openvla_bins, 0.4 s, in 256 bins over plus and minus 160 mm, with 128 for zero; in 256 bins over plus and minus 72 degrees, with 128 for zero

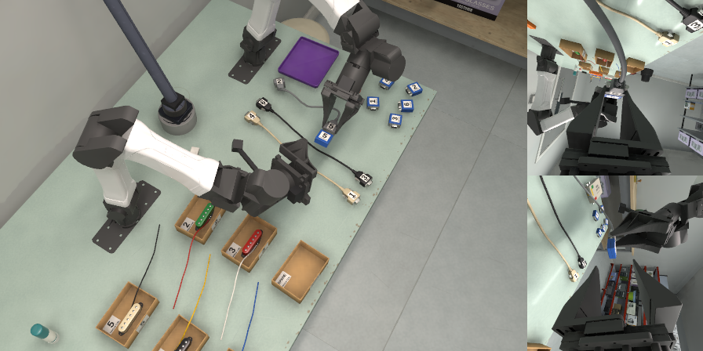R 82 -54 1130, 73 -45 52, 9 -68 -73, 57. L 159 -115 1192, -43 89 17, 86 46 -21, 30. Camera 1961, -2 -47 -88

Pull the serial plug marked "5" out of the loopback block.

129 127 129 128 128 128 179 128 128 128 128 128 128 68
